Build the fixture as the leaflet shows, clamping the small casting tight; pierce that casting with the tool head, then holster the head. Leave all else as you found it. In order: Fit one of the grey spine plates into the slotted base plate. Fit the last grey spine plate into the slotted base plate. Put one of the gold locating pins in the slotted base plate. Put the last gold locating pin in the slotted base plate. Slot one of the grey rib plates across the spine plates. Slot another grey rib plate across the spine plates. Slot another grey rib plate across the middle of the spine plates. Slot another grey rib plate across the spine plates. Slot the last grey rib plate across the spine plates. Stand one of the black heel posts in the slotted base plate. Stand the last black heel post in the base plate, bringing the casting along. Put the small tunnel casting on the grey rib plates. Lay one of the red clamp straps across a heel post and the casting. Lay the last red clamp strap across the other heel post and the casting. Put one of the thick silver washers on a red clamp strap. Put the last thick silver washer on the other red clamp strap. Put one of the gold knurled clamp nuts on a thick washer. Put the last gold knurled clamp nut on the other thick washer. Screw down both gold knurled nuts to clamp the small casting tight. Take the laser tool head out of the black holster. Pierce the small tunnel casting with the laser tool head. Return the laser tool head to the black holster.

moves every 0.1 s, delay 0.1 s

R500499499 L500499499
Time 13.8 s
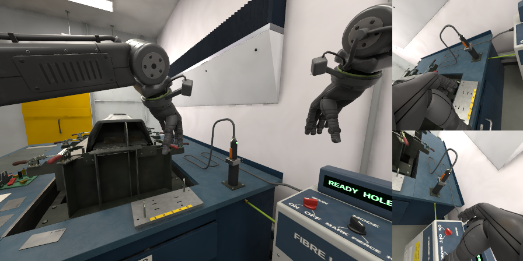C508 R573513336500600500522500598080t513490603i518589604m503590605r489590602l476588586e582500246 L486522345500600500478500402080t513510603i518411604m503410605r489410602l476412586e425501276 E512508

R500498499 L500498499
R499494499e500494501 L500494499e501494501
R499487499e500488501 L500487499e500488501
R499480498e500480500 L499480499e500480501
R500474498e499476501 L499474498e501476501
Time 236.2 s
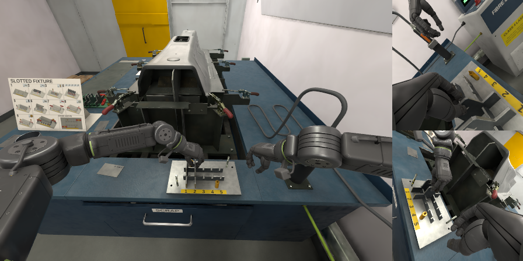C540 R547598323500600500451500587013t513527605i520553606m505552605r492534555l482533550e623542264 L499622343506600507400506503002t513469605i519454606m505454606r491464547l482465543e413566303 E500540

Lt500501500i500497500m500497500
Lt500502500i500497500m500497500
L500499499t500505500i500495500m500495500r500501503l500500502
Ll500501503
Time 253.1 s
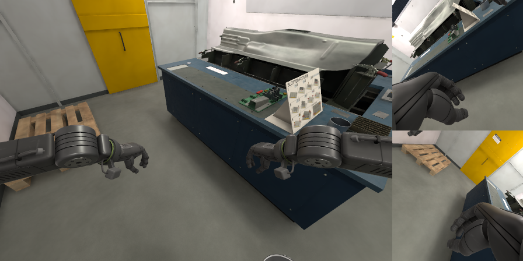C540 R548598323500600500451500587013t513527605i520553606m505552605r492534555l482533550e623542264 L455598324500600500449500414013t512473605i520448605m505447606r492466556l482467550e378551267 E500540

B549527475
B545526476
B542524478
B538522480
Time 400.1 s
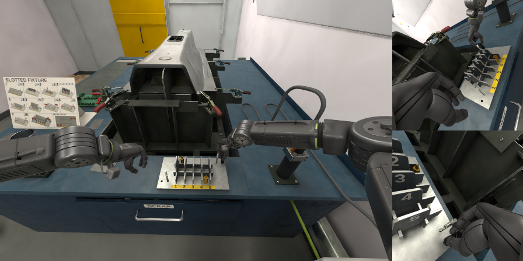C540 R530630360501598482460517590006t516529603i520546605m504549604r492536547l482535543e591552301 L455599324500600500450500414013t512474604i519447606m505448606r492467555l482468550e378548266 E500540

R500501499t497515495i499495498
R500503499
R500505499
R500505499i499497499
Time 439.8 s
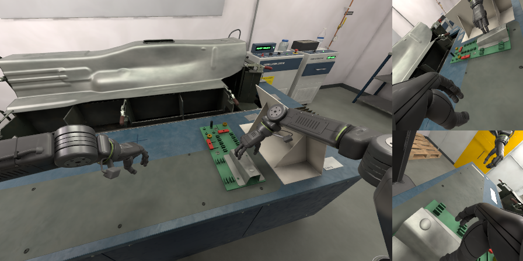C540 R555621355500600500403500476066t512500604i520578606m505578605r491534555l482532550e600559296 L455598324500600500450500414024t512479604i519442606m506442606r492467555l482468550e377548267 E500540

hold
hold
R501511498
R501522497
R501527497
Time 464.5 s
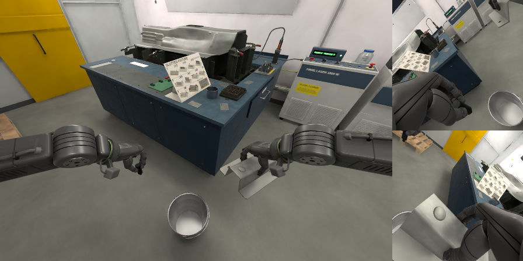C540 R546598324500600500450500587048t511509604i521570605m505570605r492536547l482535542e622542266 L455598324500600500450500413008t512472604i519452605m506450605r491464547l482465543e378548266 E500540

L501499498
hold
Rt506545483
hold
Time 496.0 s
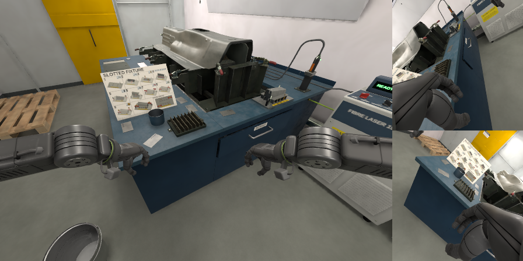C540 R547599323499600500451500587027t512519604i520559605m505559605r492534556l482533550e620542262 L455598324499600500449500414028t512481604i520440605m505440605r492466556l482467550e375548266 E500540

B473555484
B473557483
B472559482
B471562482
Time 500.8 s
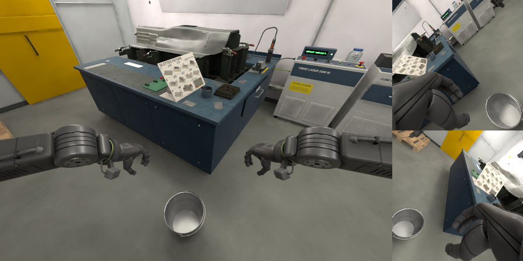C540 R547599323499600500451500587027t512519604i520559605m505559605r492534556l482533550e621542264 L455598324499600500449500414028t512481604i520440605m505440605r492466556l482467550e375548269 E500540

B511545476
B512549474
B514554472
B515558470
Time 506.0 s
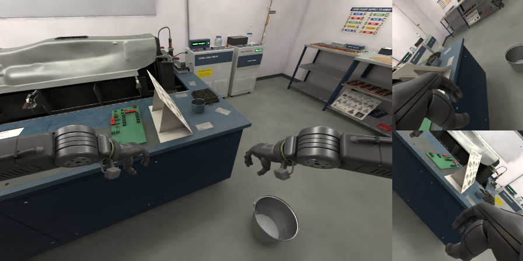C540 R547599323499600500451500587027t512519604i520559605m505559605r492534556l482533550e619542263 L455598324499600500449500414028t512481604i520440605m505440605r492466556l482467550e374548270 E500540

B519571463
B519570464
B518568465
B517566466
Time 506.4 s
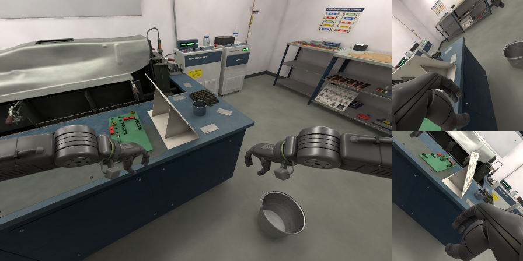C540 R547599323499600500451500587027t512519604i520559605m505559605r492534556l482533550e620542263 L455598324499600500449500414028t512481604i520440605m505440605r492466556l482467550e375548270 E500540

B517564467
B516561468
B515558470
B514554472
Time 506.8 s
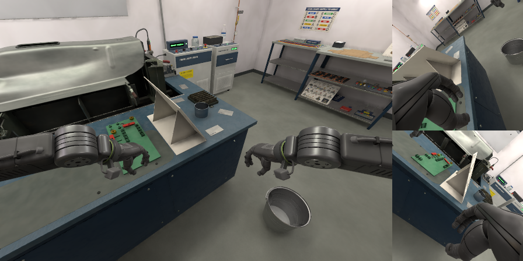C540 R548599323499600500451500587027t512519604i520559605m505559605r492534556l482533550e621542263 L455598324500600500449500414028t512481604i520440605m505440605r492466556l482467550e375548269 E500540

B513550474
B511546476
B510541479
B509536481
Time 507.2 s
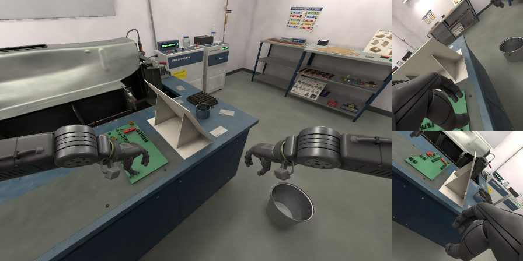C540 R548599323499600500451500587027t512519604i520559605m505559605r492534556l482533550e622542263 L455598324500600500449500414028t512481604i520440605m505440605r492466556l482467550e376548268 E500540

B508531484
B506526487
B505521490
B504515492
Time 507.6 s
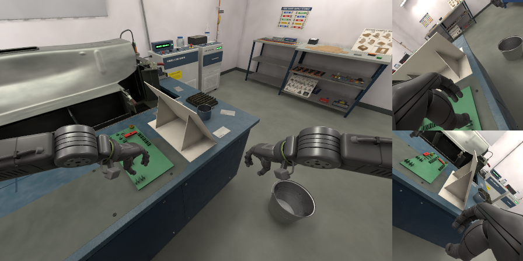C540 R548599323500600500451500587027t512519604i520559605m505559605r492534556l482533550e623542264 L455598324500600500449500414028t512481604i520440605m505440605r492466556l482467550e378548267 E500540

B502509495
B501504498
hold
hold
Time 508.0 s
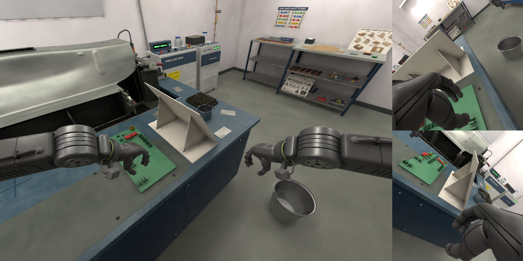C540 R548599323499600500451500587027t512519604i520559605m505559605r492534556l482533550e623542264 L455598324500600500449500414028t512481604i520440605m505440605r492466556l482467550e378548267 E500540

hold
hold
L486502512500502500500
L473505525500504500500
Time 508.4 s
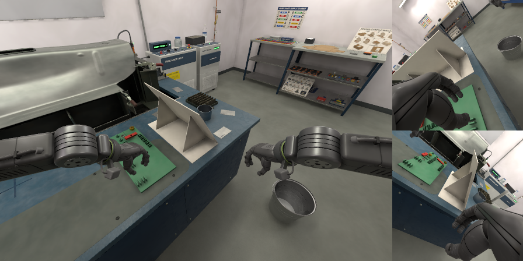C540 R547599323499600500451500587027t512519604i520559605m505559605r492534556l482533550e623542264 L455598324499600500449500414028t512481604i520440605m505440605r492466556l482467550e377548267 E500540

L460507537500506500500
L454508543500507500500
L451509545501507500500
L450509546501507500500
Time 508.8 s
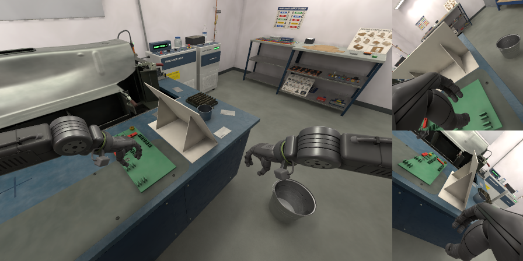C540 R547599323499600500451500587027t512519604i520559605m505559605r492534556l482533550e623542264 L442601337500600499443499418028t512481604i520440605m505440605r492466556l482467550e377550265 E500540

L451509546501507500500
L451508547501507500500
L451508547501507500500e512502524
L451509546501507500500
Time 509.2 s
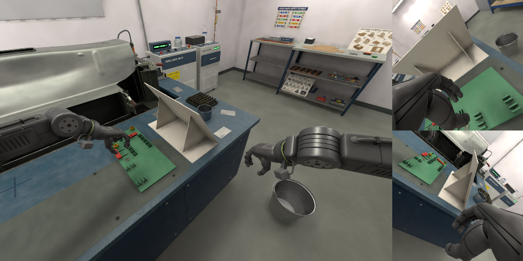C540 R547599323499600500451500587027t512519604i520559605m505559605r492534556l482533550e623542264 L425604353500600499436499423028t512481604i520440605m505440605r492466556l482467550e379551271 E500540

L452512545501507500500
L455517543501507501500
L464528535501505501500
L475538525501504501500
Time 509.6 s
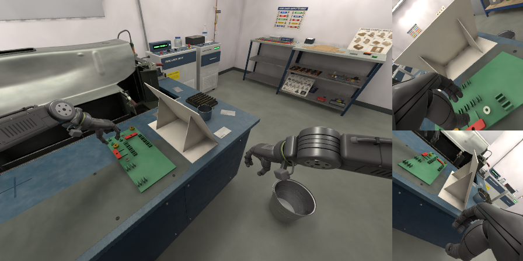C540 R547599323499600500451500587027t512519604i520559605m505559605r492534556l482533550e623542264 L409609369501600499430500429028t512481604i520440605m505440605r492466556l482467550e387556283 E500540

L486542513
L494540504
L499528500
hold
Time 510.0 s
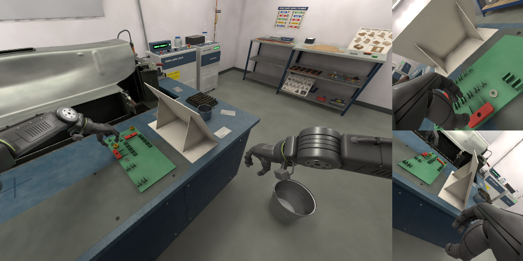C540 R547599323499600500451500587027t512519604i520559605m505559605r492534556l482533550e623542264 L403623373500600500428500431028t512481604i520440605m505440605r492466556l482467550e392563287 E500540

hold
hold
hold
hold
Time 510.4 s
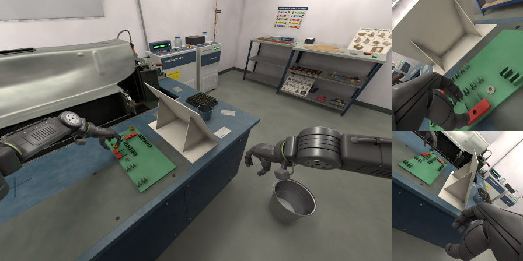C540 R547599323499600500451500587027t512519604i520559605m505559605r492534556l482533550e623542264 L403625373500600500428500431028t512481604i520440605m505440605r492466556l482467550e392564288 E500540

L501510498
L501520498
L501526498e508512507
L501525498
L501523499501500500500
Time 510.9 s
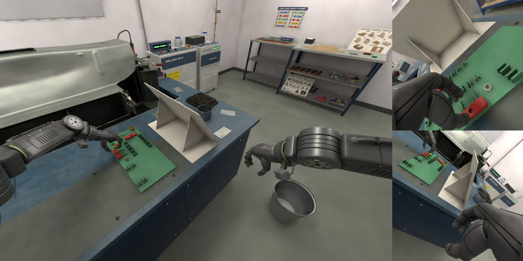C540 R547599323499600500451500587027t512519604i520559605m505559605r492534556l482533550e623542264 L404632373500600500428500431028t512481604i520440605m505440605r492466556l482467550e394567289 E500540

L501521498
L500514499
hold
hold
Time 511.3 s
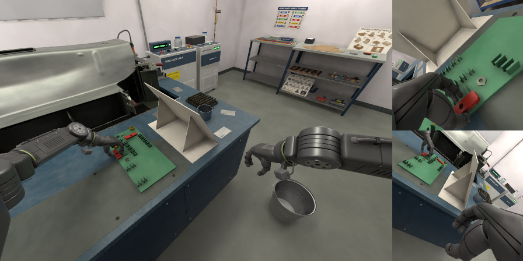C540 R547599323499600500451500587027t512519604i520559605m505559605r492534556l482533550e623542264 L404638373500600500428500431028t512481604i520440605m505440605r492466556l482467550e395570290 E500540

hold
hold
Lt500495500i500504500m500505500
hold
Li500504500m500505500
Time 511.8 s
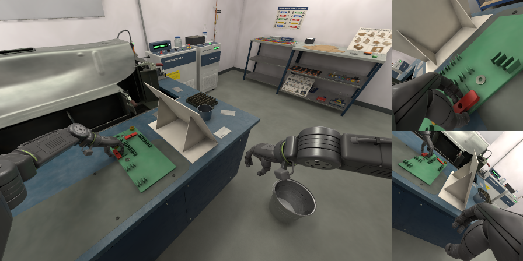C540 R547599323499600500451500587027t512519604i520559605m505559605r492534556l482533550e623542264 L404638373500600500428500431024t512479604i520442605m505443605r492466556l482467550e395571290 E500540

Lt500496500i500504500m500505500
Li500504500m500505500
Lt500502500i500504500m499500500
Lt500499500i501500500m500502499
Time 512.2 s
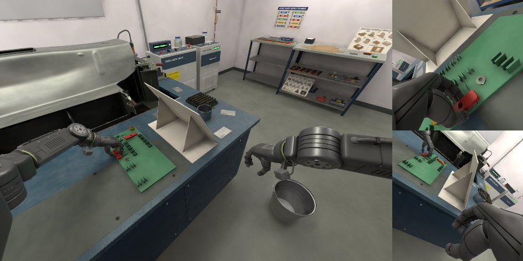C540 R547599323499600500451500587027t512519604i520559605m505559605r492534556l482533550e623542264 L404638373500600500428500431018t512477605i520447605m505447606r492466556l482467550e395570290 E500540

Lt501491498i500502499m500504498r500500499l500500499
Lt502483495i499505498m500508497r500500497l500500498
Lt502481494i499508498m499509497
Lm499509496l501500498
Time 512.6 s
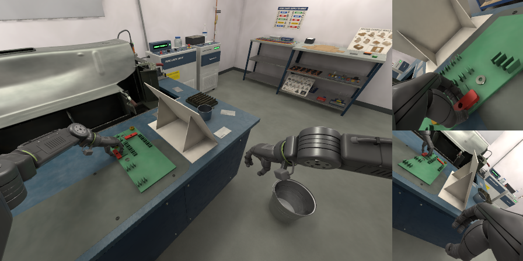C540 R547599323499600500451500587027t512519604i520559605m505559605r492534556l482533550e623542264 L404638373500600500428500431015t513475604i520447605m505447605r492466553l482467548e395570290 E500540

Li499509497r500500498l501500498
Lm500509496r500500498
Lr500500498l500500498
hold
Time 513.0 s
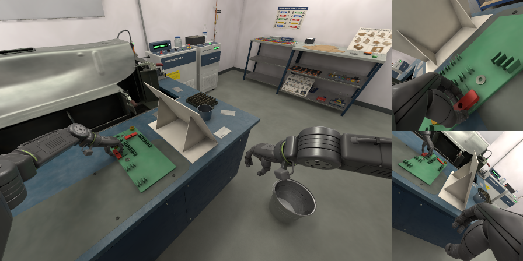C540 R547599323499600500451500587027t512519604i520559605m505559605r492534556l482533550e623542264 L404638373500600500428500431015t513475604i520448605m505448605r492466552l483467546e395570290 E500540

Li499507498r500500498l500500498
R500499499 L501497498
R498498501 L501485498
R496497503500499499500 L502471498r500499498l500499499
R496497503 L506458494500499500500
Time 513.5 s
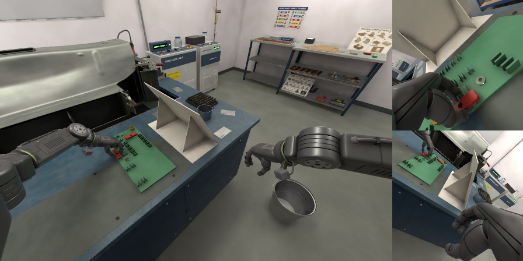C540 R547599323499600500451500587027t512519604i520559605m505559605r492534556l482533550e622541265 L404636373500600500428500431015t513475604i520447605m506448605r492466549l482467544e394568289 E500540

L513453486500498500500e478469482
R499499500501500500500 L525456474500496500500
L536463463500494499500
L544470456499493499500
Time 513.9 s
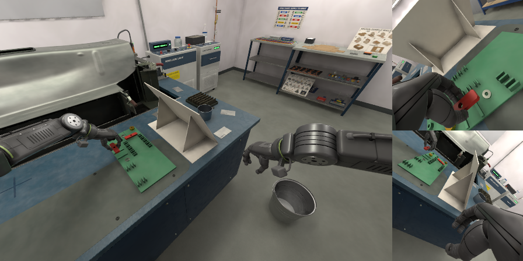C540 R546598324500600500450500587027t512519604i520559605m505559605r492534556l482533550e622541266 L409622368499600501430500429015t513475604i520447605m506448605r492465548l482466543e385558280 E500540

L547474453499493499500
L548475453499493499500
L549476452499493499500
L549475452499493499500
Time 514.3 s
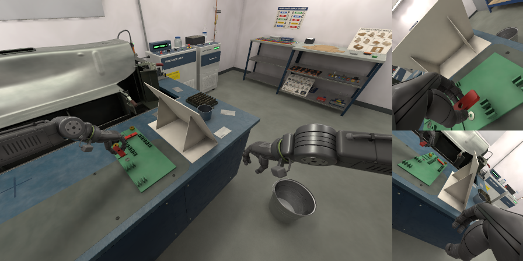C540 R546598324500600500450500587027t512519604i520559605m505559605r492534556l482533550e622541266 L425613353499600501436500423015t513475604i520447605m506448605r492465548l482466543e378552269 E500540

L549475452500493499500
L548475453500492499500
L548476454499492499500e499490496
L545477456499493500500
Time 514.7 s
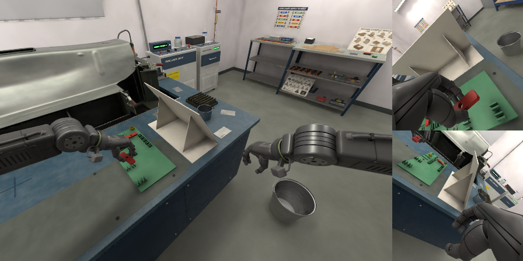C540 R546598324500600500450500587027t512519604i520559605m505559605r492534556l482533550e622541266 L441604337500600501444501417015t513475604i520447605m506448605r492465548l482466543e376550264 E500540

L540480460499494500500
L527486472
hold
L505497495
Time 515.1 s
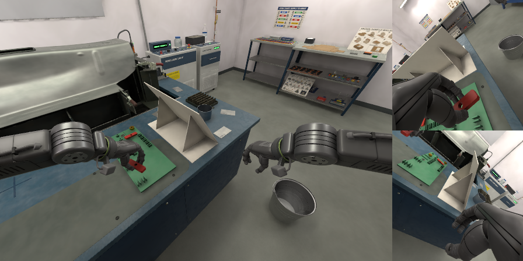C540 R546598324500600500450500587027t512519604i520559605m505559605r492534556l482533550e622541266 L453598325500600500449500414015t513475604i520447605m506448605r492465548l482466543e377547266 E500540

hold
hold
hold
B501501503
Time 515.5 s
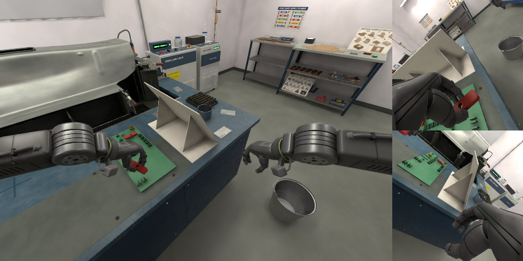C540 R546598324500600500450500587027t512519604i520559605m505559605r492534556l482533550e622541266 L454597325500600500449500414015t513475604i520447605m506448605r492465548l482466543e377546266 E500540

B502503511
B505507524
B507510536
B509513548
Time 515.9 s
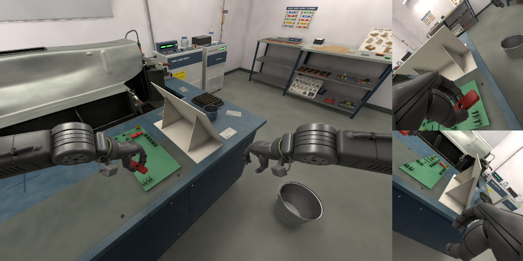C540 R546598325500600500450500587027t512519604i520559605m505559605r492534556l482533550e621541266 L454597325500600500449500414015t513475604i520447605m506448605r492465548l482466543e377546266 E500540

B511516557
B513519565
B514521571
B514522576
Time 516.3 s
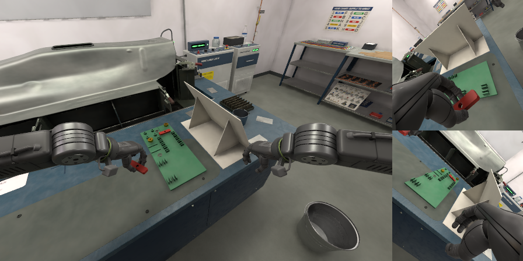C540 R546598324500600500450500587027t512519604i520559605m505559605r492534556l482533550e621541266 L454597325500600500449500414015t513475604i520447605m506448605r492465548l482466543e377546266 E500540

B514522578
L499499498 B514522577
B514521574
B513520569
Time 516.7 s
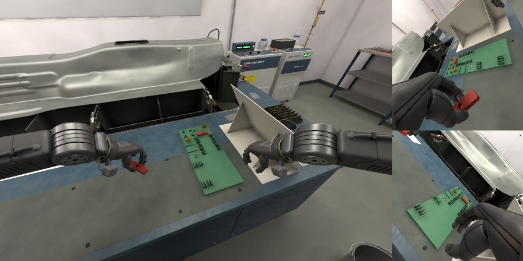C540 R546598324500600500450500587027t512519604i520559605m505559605r492534556l482533550e622541266 L454598324500600500449500414015t513475604i520447605m506448605r492465548l482466543e377546266 E500540

B512518562
B510515553
B508512543
B506509531
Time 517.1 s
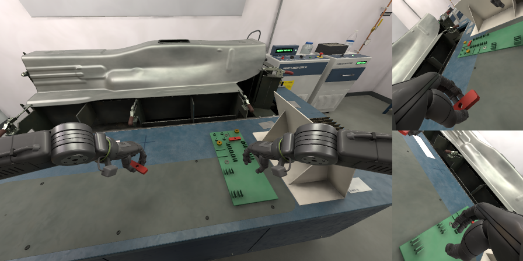C540 R546598324500600500450500587027t512519604i520559605m505559605r492534556l482533550e622541265 L454598324500600500449500414015t513475604i520447605m506448605r492465548l482466543e378546265 E500540

B504505519
hold
hold
hold
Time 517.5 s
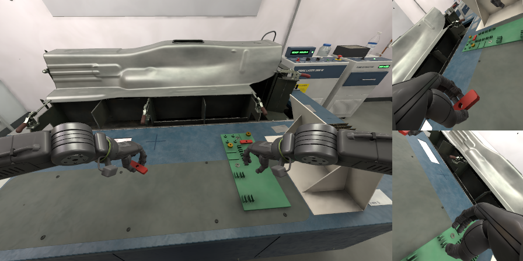C540 R546598324500600500450500587027t512519604i520559605m505559605r492534556l482533550e622541266 L454598325500600500449500414015t513475604i520447605m506448605r492465548l482466543e377546266 E500540

hold
hold
R505502517500502501500
R511505536500504503500
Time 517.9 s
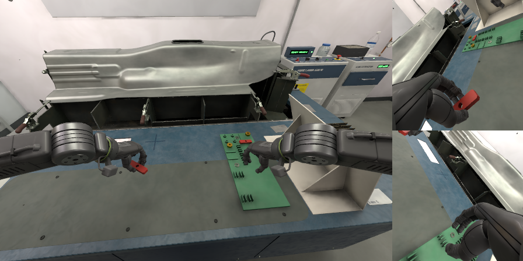C540 R546598326500600500451500587027t512519604i520559605m505559605r492534556l482533550e622541266 L454598325500600500449500414015t513475604i520447605m506448605r492465548l482466543e377546266 E500540

R517507553500506504500
R520508561501507505500e488499522
R521508564501508505500e485498525
R521508565502508505500e483499527
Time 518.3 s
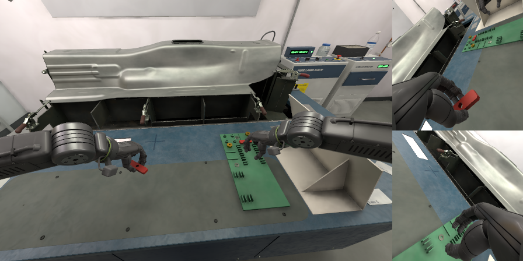C540 R552601345495600500457498590027t512519604i520559605m505559605r492534556l482533550e618540273 L454598325500600500449500414015t513475604i520447605m506448605r492465548l482466543e377546266 E500540

R521508565502508505500
R521508566502508505500
R521509566501509505500
R521509566502509505500
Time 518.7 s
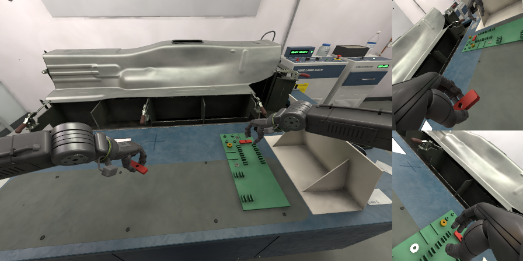C540 R559604368489599500466496594027t512519604i520559605m505559605r492534556l482533550e611543284 L454598325500600500449500414015t513475604i520447605m506448605r492465548l482466543e377546266 E500540

R520512565502509505500
R520516562502508504500
R516527550502506504500
R512537536502505503500e468534526
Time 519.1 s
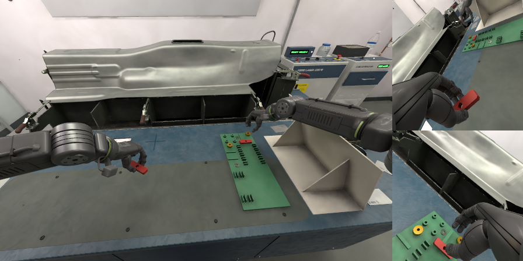C540 R566610389483599502474494596027t512519604i520559605m505559605r492534556l482533550e600552295 L454598324500600500449500414015t513475604i520447605m506448605r492465548l482466543e377546265 E500540

R507543519
R503541508
R501528501
R500515499
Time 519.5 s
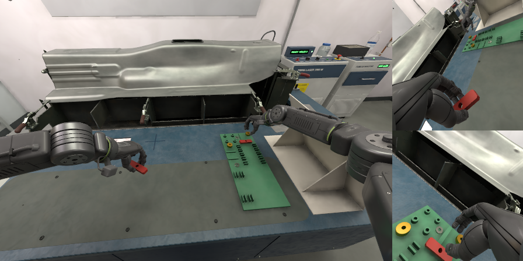C540 R567623394482598503477492597027t512519604i520559605m505559605r492534556l482533550e594561299 L454597324500600500449500414015t513475604i520447605m506448605r492465548l482466543e377546265 E500540

R500504499
hold
hold
hold
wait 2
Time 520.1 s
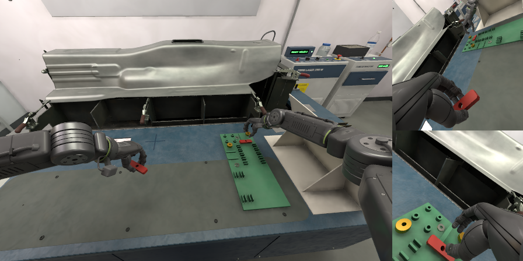C540 R567624394482598504477492597027t512519604i520559605m505559605r492534556l482533550e594562299 L454597324500600500449500414015t513475604i520447605m506448605r492465548l482466543e377546265 E500540

R499498499
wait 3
R501511497
R502522497
R502528497
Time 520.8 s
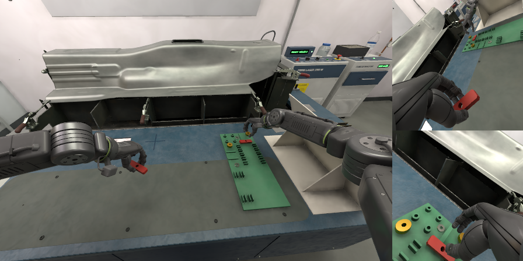C540 R567626394482598504477492597027t512519604i520559605m505559605r492534556l482533550e593564300 L454597324500600500449500414015t513475604i520447605m506448605r492465548l482466543e377546265 E500540

R501527497
R500524497
R500521498
R500513499
